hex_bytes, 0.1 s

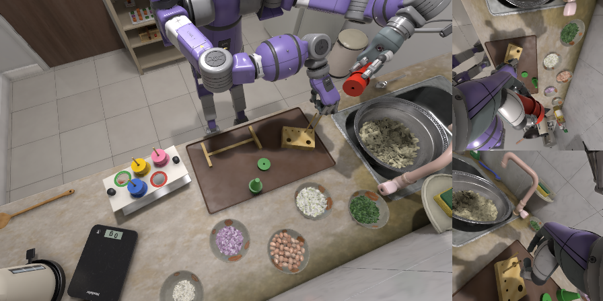R 312 668 481, -5 100 -3, 61 0 -79, 6, tips 17 32 106, 18 63 108, 6 44 74, -10 41 66. L 330 457 415, -68 6 -73, 8 -98 -16, 32, tips 15 -22 124, 24 -68 125, 7 -70 125, -10 -43 56. Base. Camera 855, -2 90 44, 100 2 0

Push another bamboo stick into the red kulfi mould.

80580285E7F17FC7F3EE4800800800800800800800800800800800800800800800800800800D44800800800800800800800800800800800800800800800
